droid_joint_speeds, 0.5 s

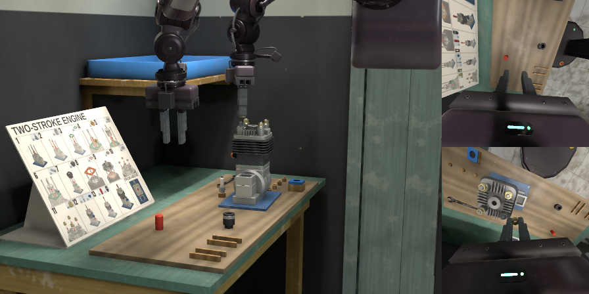R joints 114 36 -127 109 -63 11 -46, 456 -171 265, 0 0 -100, -43 90 0, 12. L joints 102 28 -120 90 -60 13 -114, 521 118 234, 1 -11 -99, -100 -5 0, 26. Torso joints 859. Base. Camera -91 1473 475, 34 -92 -17, -94 -35 0

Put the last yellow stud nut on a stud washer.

[-0.07, 0.14, 0.04, -0.10, -0.07, -0.03, -0.44, 1.00, 0.01, 0.00, 0.00, 0.00, 0.00, 0.00, 0.00, 0.76, -0.002, 0.000, 0.000, 0.000]
